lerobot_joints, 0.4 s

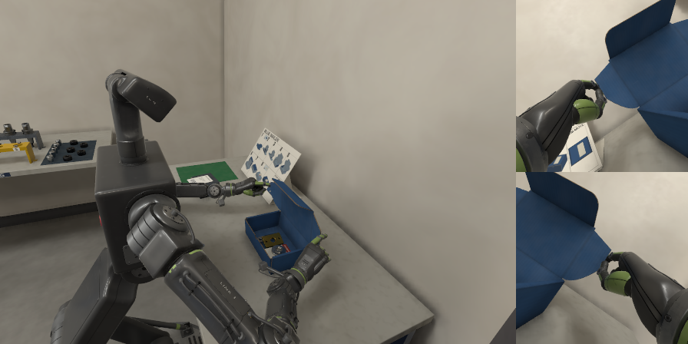R joints 49 61 -90 108 109 48 -45, 533 -202 922, 81 28 -51, 48 16 86, 0, tips 33 78 94, 25 109 122, 6 40 64, -10 38 59, -22 38 55. L joints 2 39 -20 107 65 5 -28, 533 198 924, 79 -34 -51, -46 20 -86, 0, tips 32 -78 94, 25 -109 122, 6 -40 64, -9 -38 59, -22 -37 54. Torso joints 427. Base. Camera 9 -707 1569, 42 79 -45, 89 -45 5
{"right_j1.pos": 48.6, "right_j2.pos": 61.4, "right_j3.pos": -89.9, "right_j4.pos": 108.4, "right_j5.pos": 108.8, "right_j6.pos": 48.2, "right_j7.pos": -44.5, "right_grip.pos": 0, "right_thumb_x.pos": 33.2, "right_thumb_y.pos": 78.4, "right_thumb_z.pos": 94.0, "right_index_x.pos": 25.3, "right_index_y.pos": 108.8, "right_index_z.pos": 121.9, "right_middle_x.pos": 5.5, "right_middle_y.pos": 40.1, "right_middle_z.pos": 63.6, "right_ring_x.pos": -10.2, "right_ring_y.pos": 37.5, "right_ring_z.pos": 58.8, "right_little_x.pos": -22.2, "right_little_y.pos": 37.9, "right_little_z.pos": 54.5, "left_j1.pos": 1.6, "left_j2.pos": 39.4, "left_j3.pos": -19.7, "left_j4.pos": 106.7, "left_j5.pos": 65.5, "left_j6.pos": 4.9, "left_j7.pos": -28.4, "left_grip.pos": 0, "left_thumb_x.pos": 32.3, "left_thumb_y.pos": -78.0, "left_thumb_z.pos": 94.4, "left_index_x.pos": 24.9, "left_index_y.pos": -109.3, "left_index_z.pos": 121.9, "left_middle_x.pos": 5.7, "left_middle_y.pos": -39.9, "left_middle_z.pos": 64.0, "left_ring_x.pos": -9.5, "left_ring_y.pos": -38.0, "left_ring_z.pos": 58.5, "left_little_x.pos": -22.0, "left_little_y.pos": -37.1, "left_little_z.pos": 54.5, "t1.pos": 427.4, "forward.pos": 0.0, "left.pos": 0.0, "turn_left.pos": 0.0}

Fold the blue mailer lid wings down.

{"right_j1.pos": 46.2, "right_j2.pos": 60.4, "right_j3.pos": -90.4, "right_j4.pos": 113.6, "right_j5.pos": 111.0, "right_j6.pos": 51.5, "right_j7.pos": -51.6, "right_grip.pos": 0, "right_thumb_x.pos": 33.1, "right_thumb_y.pos": 78.1, "right_thumb_z.pos": 94.7, "right_index_x.pos": 29.4, "right_index_y.pos": 110.4, "right_index_z.pos": 120.7, "right_middle_x.pos": 5.6, "right_middle_y.pos": 39.7, "right_middle_z.pos": 64.1, "right_ring_x.pos": -10.4, "right_ring_y.pos": 37.6, "right_ring_z.pos": 59.0, "right_little_x.pos": -22.0, "right_little_y.pos": 38.0, "right_little_z.pos": 54.5, "left_j1.pos": -3.9, "left_j2.pos": 30.5, "left_j3.pos": -14.2, "left_j4.pos": 111.7, "left_j5.pos": 61.9, "left_j6.pos": -1.8, "left_j7.pos": -33.6, "left_grip.pos": 0, "left_thumb_x.pos": 32.3, "left_thumb_y.pos": -78.0, "left_thumb_z.pos": 94.5, "left_index_x.pos": 31.3, "left_index_y.pos": -110.8, "left_index_z.pos": 121.0, "left_middle_x.pos": 5.8, "left_middle_y.pos": -39.8, "left_middle_z.pos": 64.0, "left_ring_x.pos": -9.5, "left_ring_y.pos": -38.1, "left_ring_z.pos": 58.4, "left_little_x.pos": -22.2, "left_little_y.pos": -36.9, "left_little_z.pos": 54.6, "t1.pos": 427.5, "forward.pos": 0.0, "left.pos": 0.2, "turn_left.pos": 0.0}
